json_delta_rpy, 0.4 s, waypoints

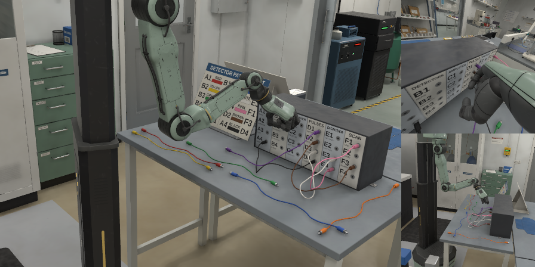R 634 113 172, 24 30 -92, 77 -63 0, 15, tips 22 32 130, 23 78 131, 8 53 85, -13 49 77. Base. Camera -266 -1410 831, 32 87 -37, 94 -32 4

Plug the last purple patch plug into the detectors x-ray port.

{"arm": {"position": {"x": -86.0, "y": 92.3, "z": -49.3}, "rotation": {"roll": 1.0, "pitch": -0.5, "yaw": 26.5}, "grip": 0.12, "thumb": {"thumb_x": 0.2, "thumb_y": 1.5, "thumb_z": -1.3}, "index": {"index_x": -0.1, "index_y": 0.5, "index_z": 0.0}, "middle": {"middle_x": 0.0, "middle_y": -0.1, "middle_z": 4.2}, "ring": {"ring_x": 0.0, "ring_y": 0.0, "ring_z": 2.5}}}
